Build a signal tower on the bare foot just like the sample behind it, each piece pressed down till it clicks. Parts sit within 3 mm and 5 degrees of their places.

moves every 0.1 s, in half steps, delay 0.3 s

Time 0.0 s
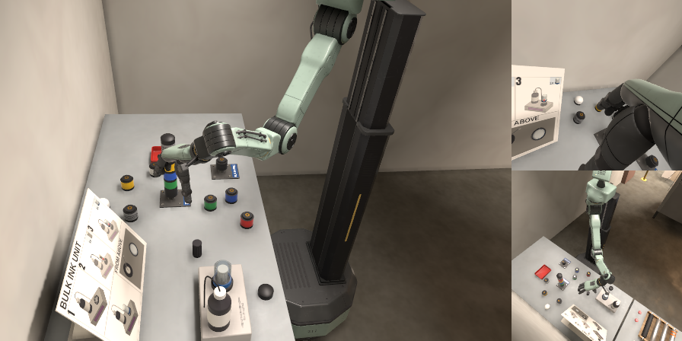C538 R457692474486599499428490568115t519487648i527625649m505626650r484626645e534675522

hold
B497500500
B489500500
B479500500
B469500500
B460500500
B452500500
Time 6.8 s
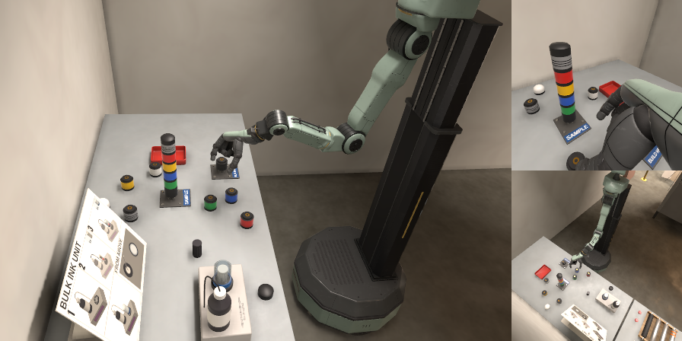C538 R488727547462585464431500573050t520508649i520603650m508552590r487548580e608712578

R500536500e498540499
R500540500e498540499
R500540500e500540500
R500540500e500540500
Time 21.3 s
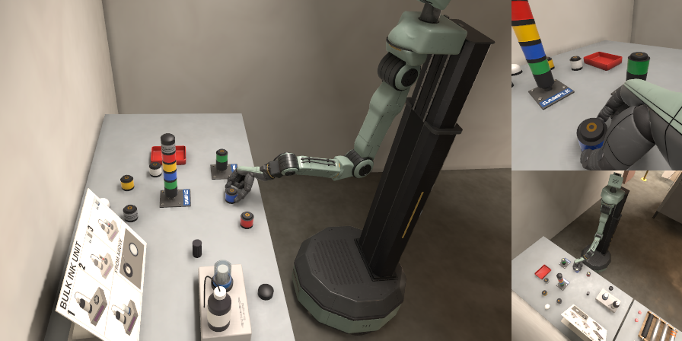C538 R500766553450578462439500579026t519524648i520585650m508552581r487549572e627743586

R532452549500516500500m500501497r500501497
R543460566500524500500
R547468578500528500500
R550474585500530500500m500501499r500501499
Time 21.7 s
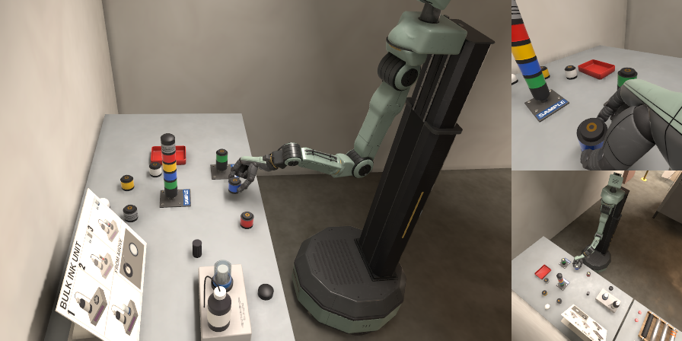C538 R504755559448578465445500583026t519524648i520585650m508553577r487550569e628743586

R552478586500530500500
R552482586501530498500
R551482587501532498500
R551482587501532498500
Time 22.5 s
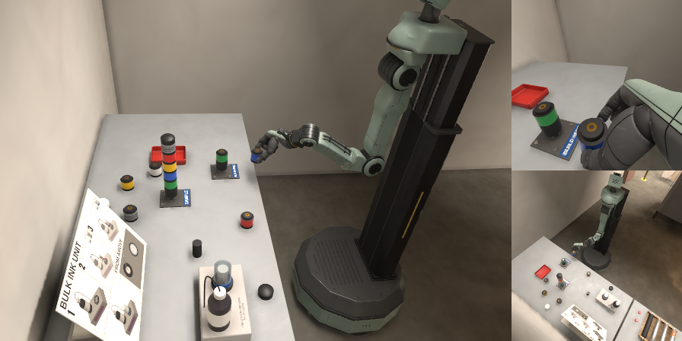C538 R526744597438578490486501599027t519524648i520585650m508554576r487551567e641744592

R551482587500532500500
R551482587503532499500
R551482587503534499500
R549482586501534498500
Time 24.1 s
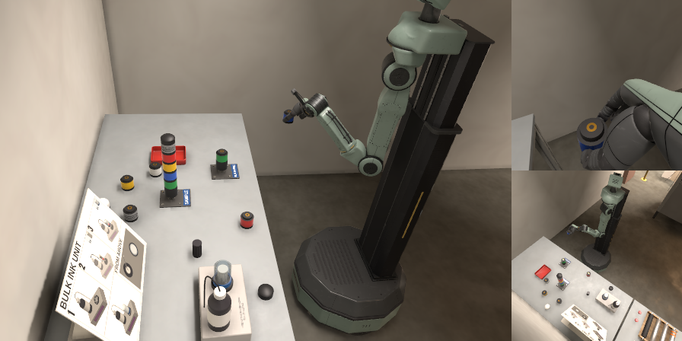C538 R558732654446578532551501586027t519524648i520585650m508554576r487551567e642744592

B518500524
R495502497501500498500 B527501536
B535501546
B540502552
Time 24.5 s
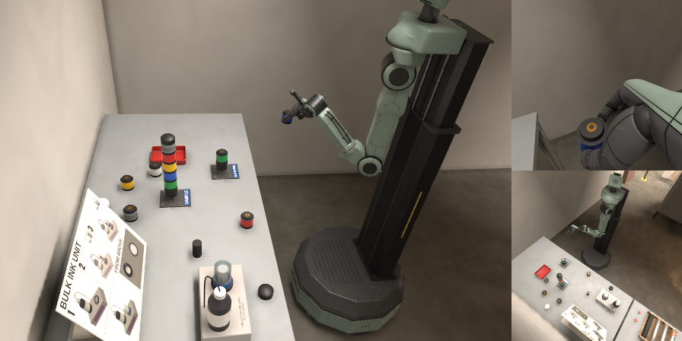C538 R553732650445578530548501588027t519524648i520585650m508554576r487551567e638744590

B543502557
B545502558
B544502558
B541502555
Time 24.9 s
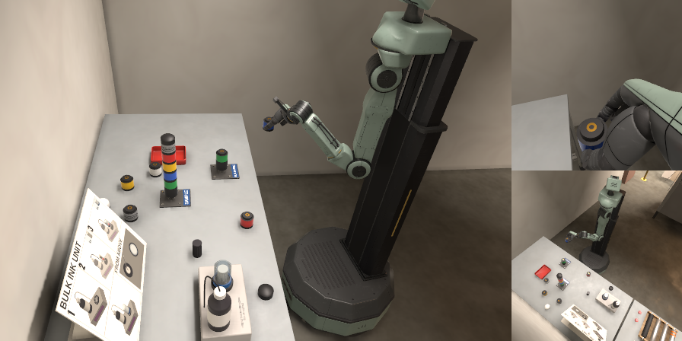C538 R526732625441578520532500595027t519524648i520585650m508554576r487551567e622744583

B536502547
B529501537
B520501526
B511501514
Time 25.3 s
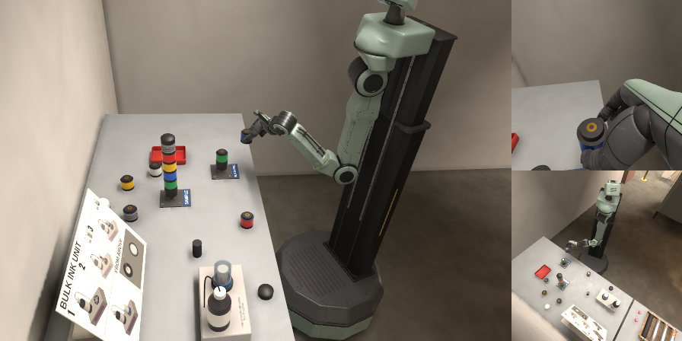C538 R505733599439578511517500599027t519524648i520585650m508554576r487551567e607744573

R504498505
hold
hold
hold
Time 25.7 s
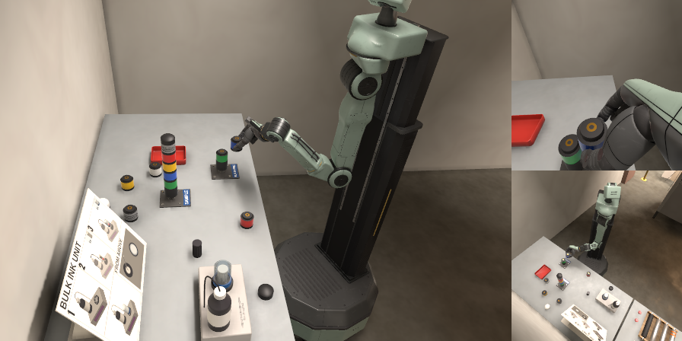C538 R502732593438578508513500599027t519524648i520585650m508554576r487551567e603744569

hold
R482502503
R463506507
R452510509
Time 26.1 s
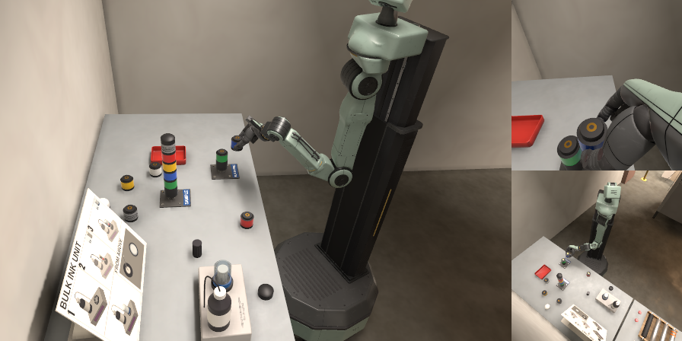C538 R502732593438578508513500599027t519524648i520585650m508554576r487551567e603744569

R449512505
R456514505
R466516505
R480514503
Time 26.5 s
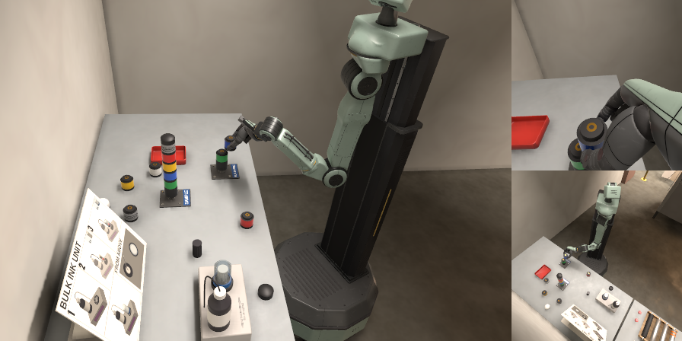C538 R492735595438578508513500599027t519524648i520585650m508554576r487551567e595744568

R488514501
R496514501t504526494
R500514500
R500514500
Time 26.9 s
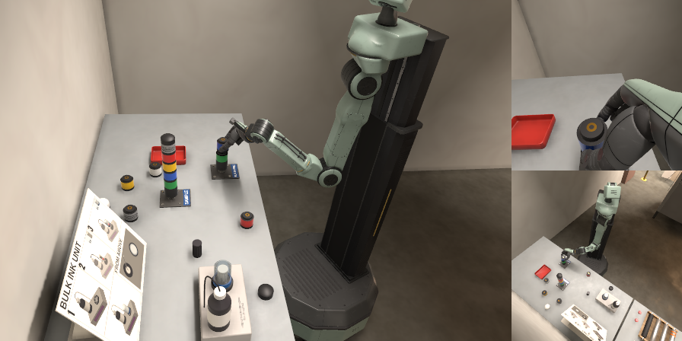C538 R487738595438578508513500599027t519524648i520585650m508554576r487551567e593744568

R500516500
R502518499
R500524500
R499528498t499526494
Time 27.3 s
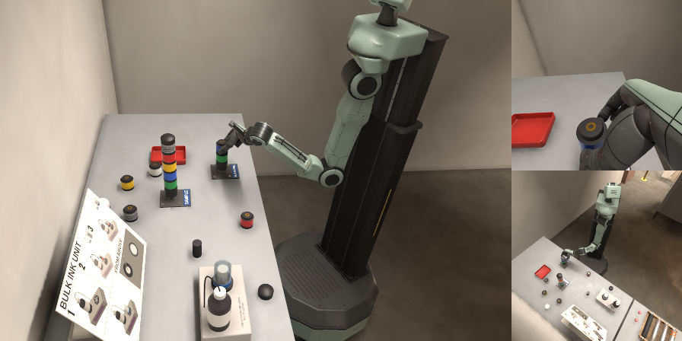C538 R487741596438578508513500599027t521524649i520585650m508554576r487551567e595744568

R499530498
R497526500
R497522500
R497514500
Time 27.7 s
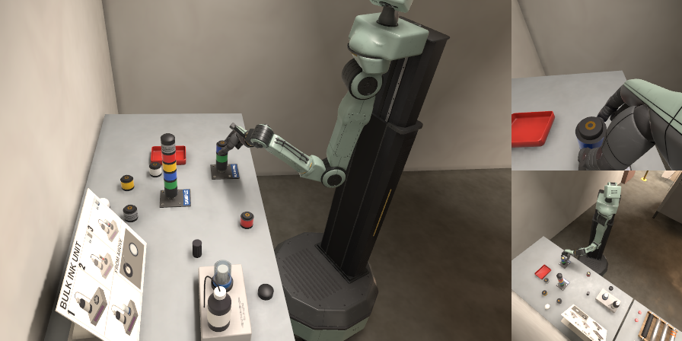C538 R487743596437577509513500599027t523523649i521585649m508554576r487551567e597744568

R497504500
R497498500
R497492500
R499492498t501526494i504475494
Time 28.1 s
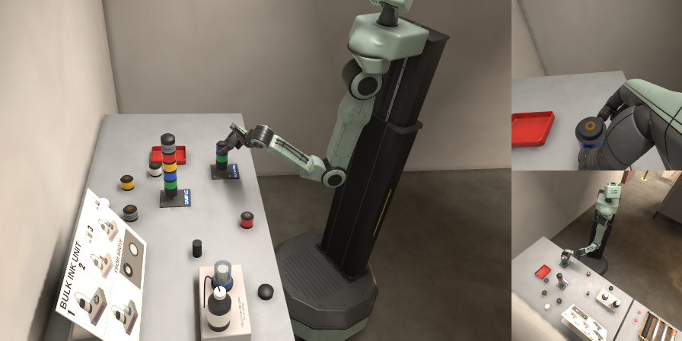C538 R487742596437578509513500599027t522523649i520585649m508554576r487551567e596744568

hold
hold
R500498500t501513498i502487498
R500502500t499500500i500500499
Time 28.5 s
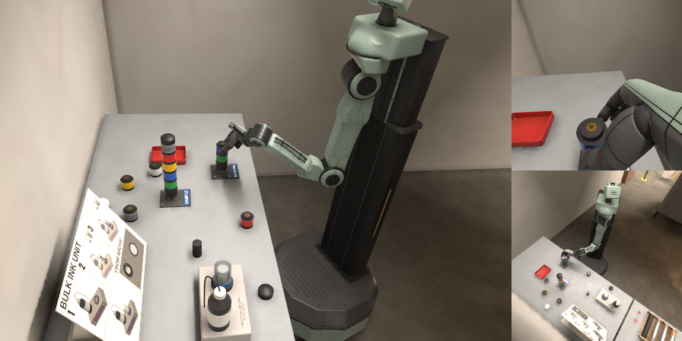C538 R487742596438578509514500599027t521523649i520585650m508554576r487551567e595744568

Rt500499500i500501500
R502500499
R513486498t500499500i501500500
R526468495i500500499
R528456497500496500500t500495500i500504500m500500501r500500501
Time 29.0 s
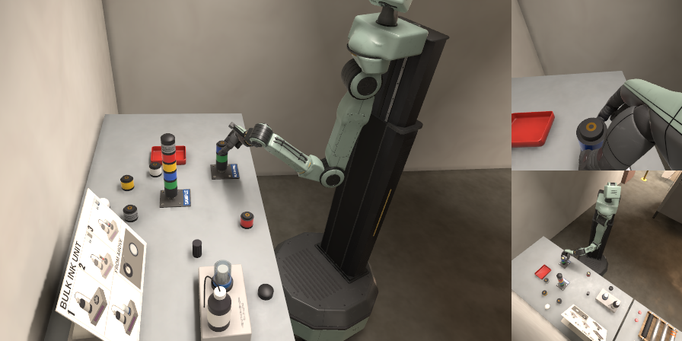C538 R487741595438578509514500599030t521521649i519588650m508554576r487551567e595744568

R519454498500494500500t499493500i499509500m500499506r500498506
R492458503500488503500t499491500i500512501m500499507
R462466506500482503500t499490500i500512500m500500507r500499506
R432476509500476503500t499493500m500500507r500499506
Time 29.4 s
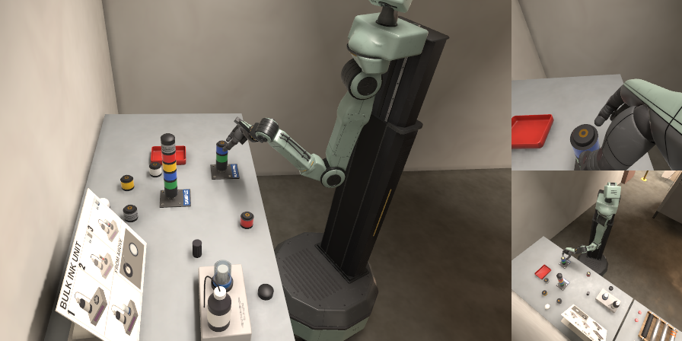C538 R492733595437578507511500599036t520518649i519592650m508554577r487551569e595744568

R409484508501470504500m500499506r500499506
R398494504501466504500t500499500m500499505
R394504499501466504500
R394512492499466506500
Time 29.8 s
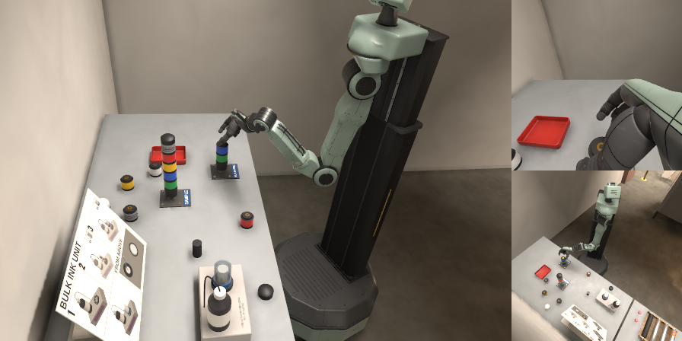C538 R475727596436576493490500599050t519508649i519603650m508553588r487549578e586743569

R394520484498466504500
R396524478498466504500
R398526474499466506500
R399530471499466506500
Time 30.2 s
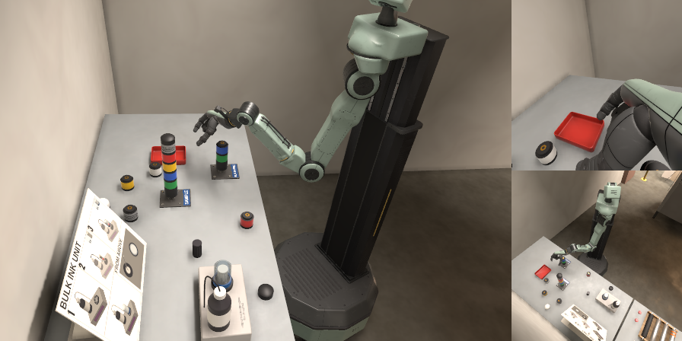C538 R455729593438575478467500594050t519508649i519603650m508552589r487549579e573740572

R400532470498466504500
R402534466498466504500
R404534464498468504500
R410536462498470504500
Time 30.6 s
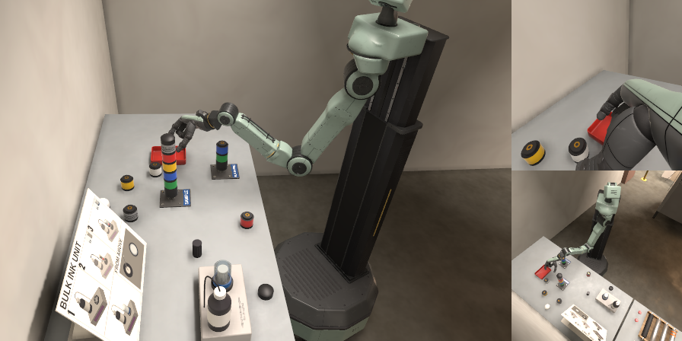C538 R433736586444574462444500583050t519508649i519603650m508552589r487549579e561735575

R417536465498472504500
R425540466497476502500
R432542469498478501500
R449540471498484501500
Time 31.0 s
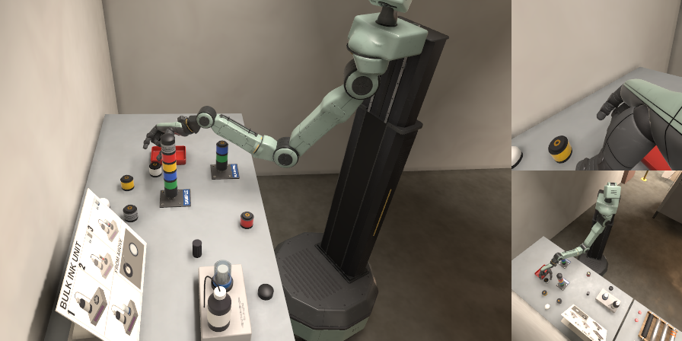C538 R413743578454572448426500567050t519508649i519603650m508552589r487549579e546727577

R469536478500492503500
R486526488
R496510495500500500500
hold
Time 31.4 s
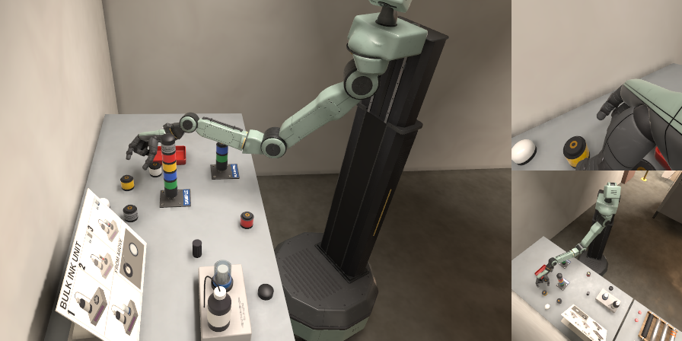C538 R401752572460571442417500556050t519508649i519603650m508552589r487549579e536719578

hold
hold
hold
R500502497
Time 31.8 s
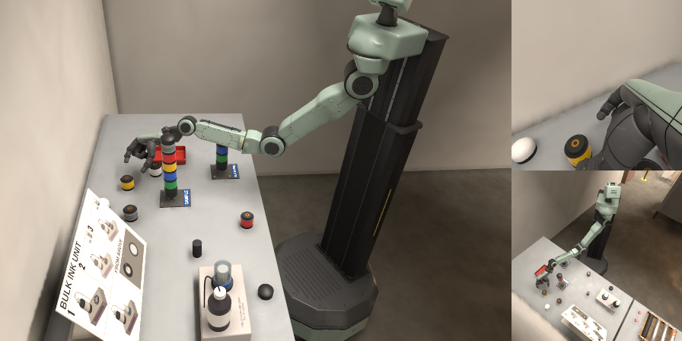C538 R401753571460571442418500557050t519508649i519603650m508552589r487549579e536719578

hold
hold
R499502498i500499500
R494510492t500504500i500495500
R488518484t500505500i500494500
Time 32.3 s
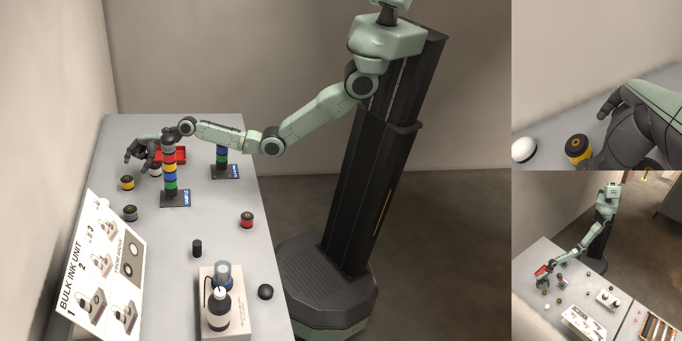C538 R401753571460571442418500557050t519508649i519603650m508552589r487549579e536719578

R485526476i500494500
R483532473t500504500i500495500
R481532474t500504500i500495500
R482532476t500504500i500495500
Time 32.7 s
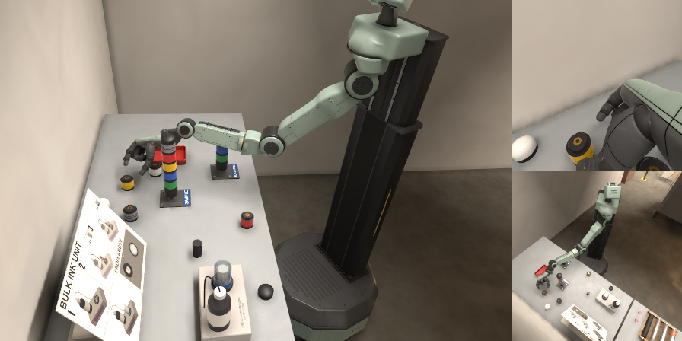C538 R399757568460571442417500556043t519512649i519598650m508552589r487549579e534717577

R487524482t500504500i500495500
R493516488t500504500i500495500
R497508492t500504500i500495500
Rt500504500i500496500
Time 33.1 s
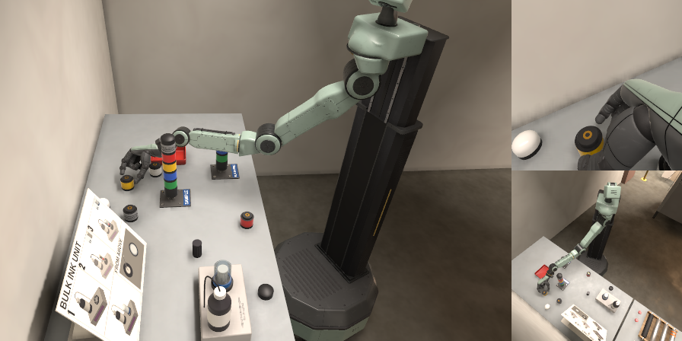C538 R395763563460571442417500557036t519517649i519592650m508552589r487549579e529713575

Rt500504500i500496500
Rt500505500i500496500
hold
Rt501513498i502488498m500500497r500500498
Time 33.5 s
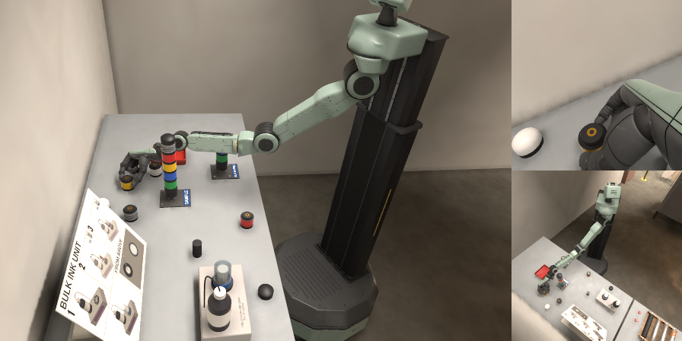C538 R394764562460571442418500557029t519521649i520587650m508552589r487549579e529712574

Rt502522495i503478494m500499496r500500496
Rt502525494i504475493
Rt502526494i504473493m500500496r500500496
Ri504474493m500500496r500500497
Rm500500496r500500497
Rm500500496r500501497
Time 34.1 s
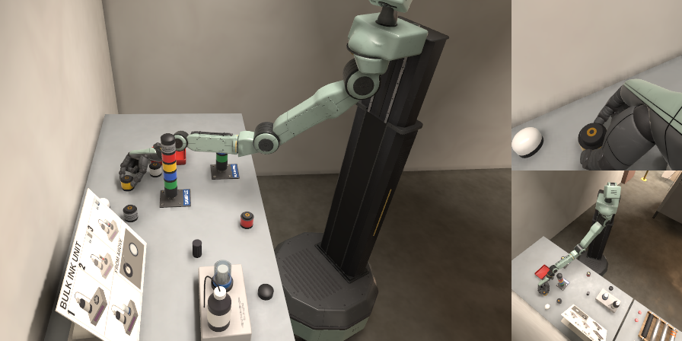C538 R394764562460571442418500557026t519523649i520585650m508552585r487549576e529713574

R498498501
Rm500500496r500501497
hold
Rm500501497r500501497
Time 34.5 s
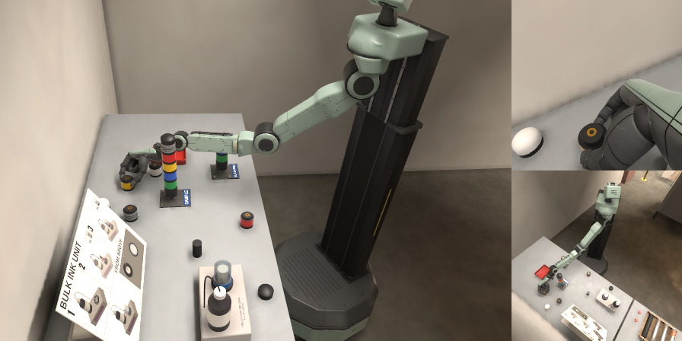C538 R394764562460571442418500557026t519523649i520585650m508552580r487549572e529712574

hold
hold
R500496500m500501499r500501499
R500486500e500486500
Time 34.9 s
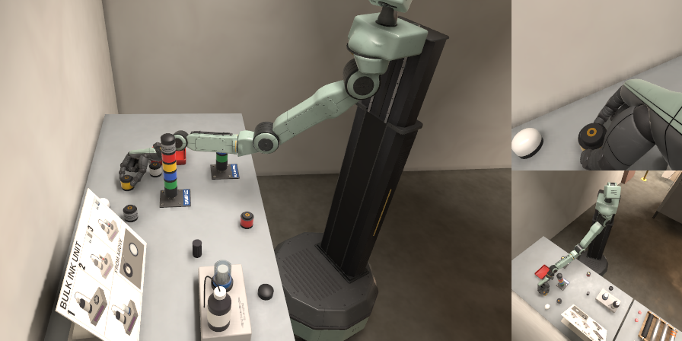C538 R394764562460571442418500557026t519523649i520585650m508553576r487551568e528712574

R500472500e500470500
R500458500e500462500
R503448500e503464500
R503450500e503462500
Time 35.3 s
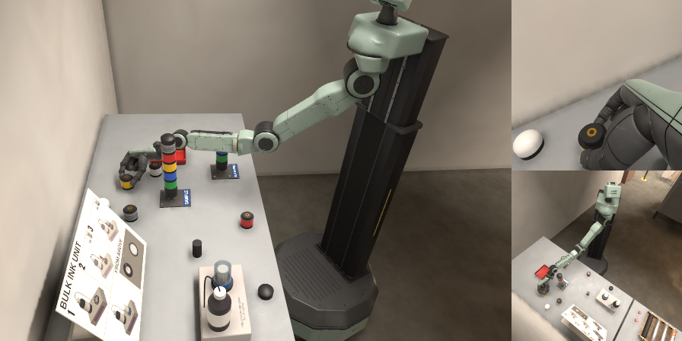C538 R394761562460571442418500557027t519523649i520585650m508554575r487551567e528709574

R500456500e500458500
R499462498e497456500
R499458498e500458500
R500458500e500460500
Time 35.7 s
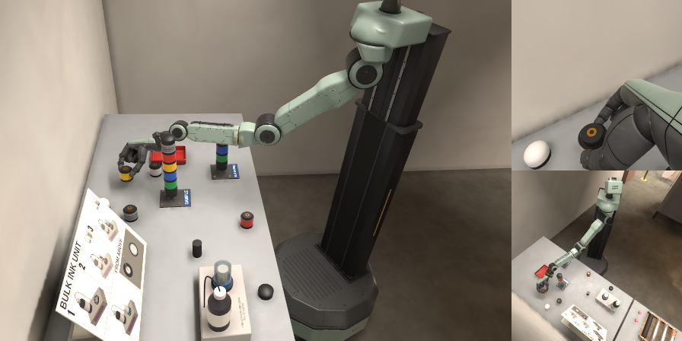C538 R394750562460571442418500557027t519523649i520585650m508554575r487551567e529701574

R501460502e500460500
R500460500e500458500
R500460500e500458500
R500464500e500458500
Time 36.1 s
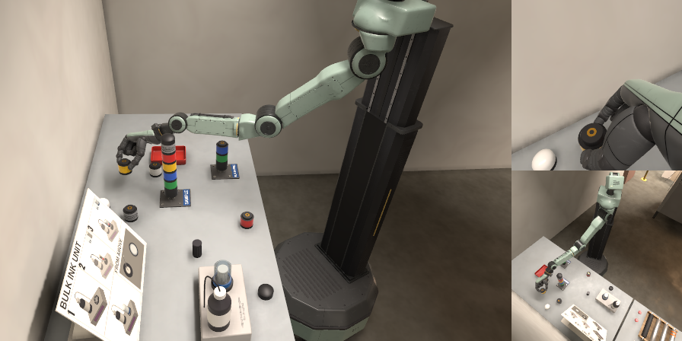C538 R394740562460571442418500557027t519523649i520585650m508554575r487551567e529692574

R500478500e497464500
Re497482500
hold
hold
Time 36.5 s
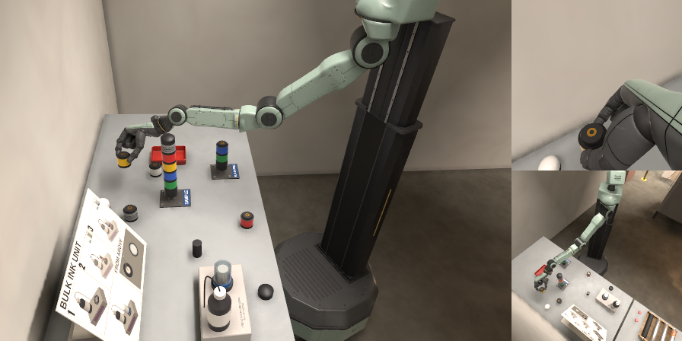C538 R394734562460571442418500557027t519523649i520585650m508554575r487551567e528683574

hold
hold
R517492512501504502500
R532486526501512502500
R546482535500516500500
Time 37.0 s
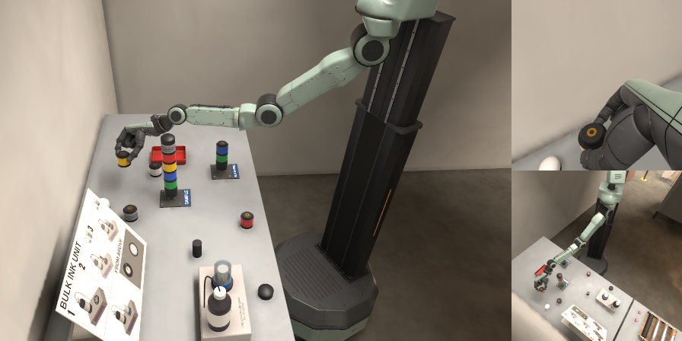C538 R394734562460571442418500557027t519523649i520585650m508554575r487551567e528682574

R553480541500518500500
R561482545500522500500
R568482544500526500500
R577482543500530500500
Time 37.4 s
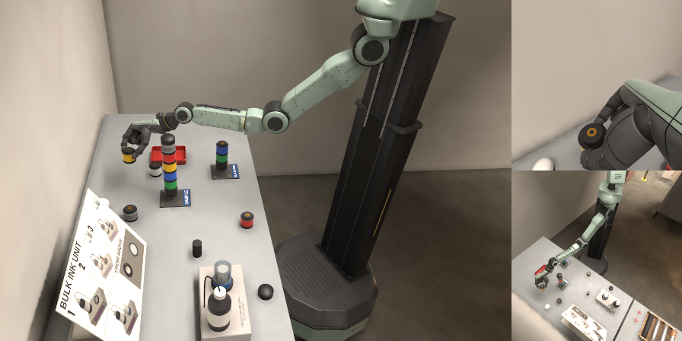C538 R403731569454571447424499565027t519523649i520585650m508554575r487551567e540693575

R587484540500532500500
R595486534500534500500
R600488523499536498500
R601490515499536498500
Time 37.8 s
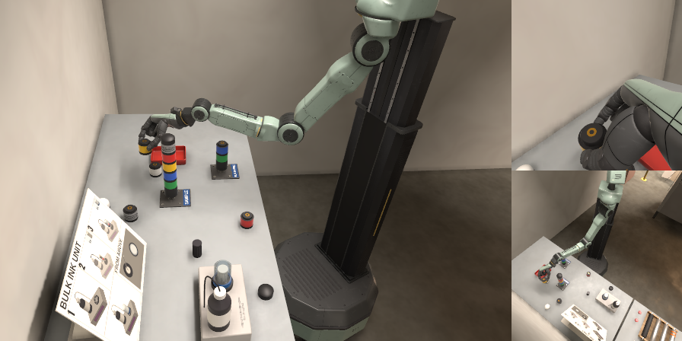C538 R417728578444571457438499579027t519523649i520585650m508554575r487551567e557704573

R602490509500534500500
R603488508500534500500
R604486505500534500500
R602486504502532499500
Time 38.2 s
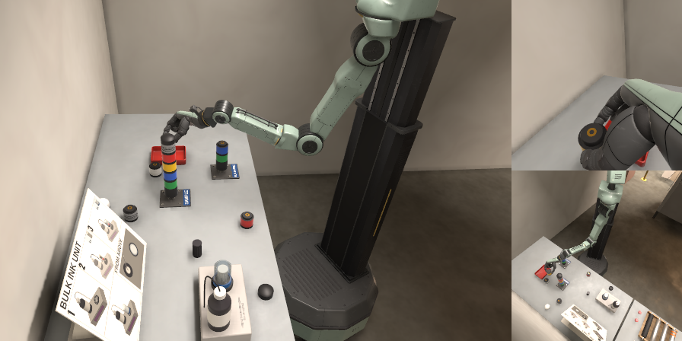C538 R438725584435571473461500592027t519523649i520585650m508554575r487551567e576711569

R601488505500532497500
R601488505499534498500
R601486505500534500500
R601486505500532500500
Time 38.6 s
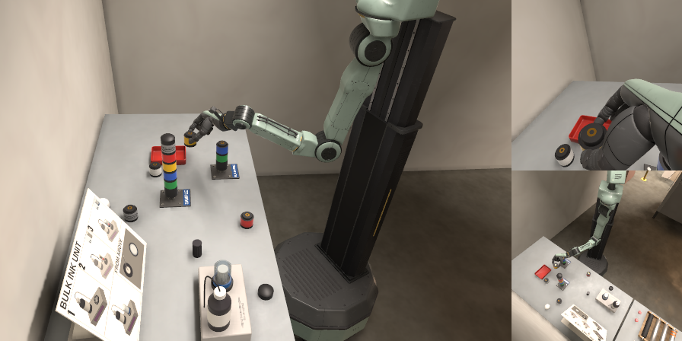C538 R461722586430571490485499599027t519523649i520585650m508554575r487551567e591714568

R601488505500532497500
R595490504500532497500
R581492505499528498500
R562498506499524498500
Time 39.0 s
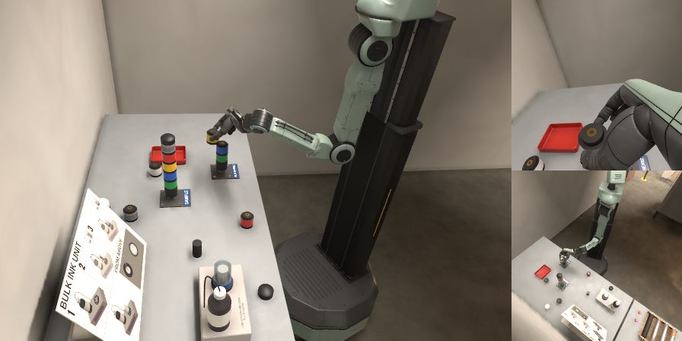C538 R483719588430571507510500599027t519523649i520585650m508554575r487551567e603714569

R538506507500518497500
R518508507502512499500
hold
hold
